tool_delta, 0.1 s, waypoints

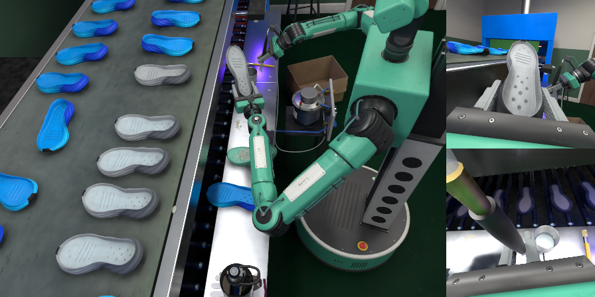R 73 1018 1341, -80 61 1, 0 -2 100, 15. L -16 918 1040, -22 -12 97, 97 9 23, 70. Base. Camera 1920, -8 78 62, 99 11 0

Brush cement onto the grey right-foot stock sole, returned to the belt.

R500501500500499500486 L439524508482488502496 B500500500
